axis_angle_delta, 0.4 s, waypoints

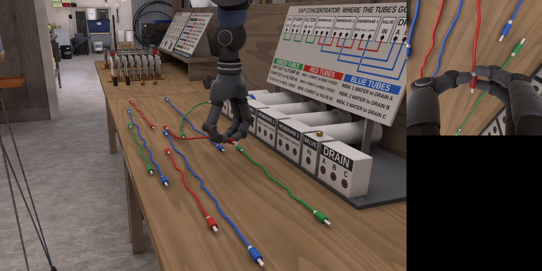R 608 -575 73, -1 1 -100, 99 14 -1, 4, tips 0 -16 158, 15 9 161, -15 13 160. Base. Camera 62 -1278 391, 53 79 -32, 83 -56 0

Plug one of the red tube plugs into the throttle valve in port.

position: 3.7 -8.3 -0.1; rotation: 0.00 -0.02 1.00 21.0; gripper: 0.0; thumb: 0.0 1.6 -0.9; index: 0.0 -1.5 -0.9; middle: 0.0 -1.4 -0.7
base: 0.0 0.0 0.0
